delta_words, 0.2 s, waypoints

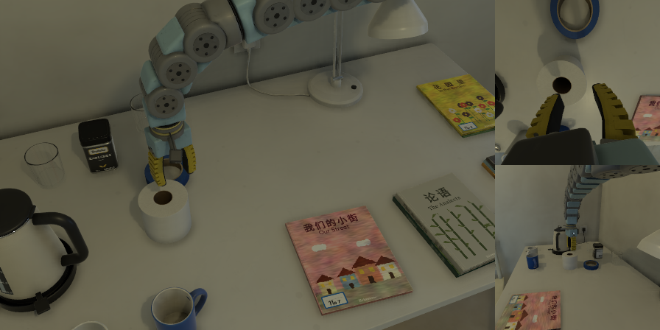R -159 786 741, 1 100 0, 84 0 54, 51. Base. Camera 942, 0 71 70, 100 0 0

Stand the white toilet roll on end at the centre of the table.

R left 1 down 7 away 1 tipaway 0 close 1 B500500500
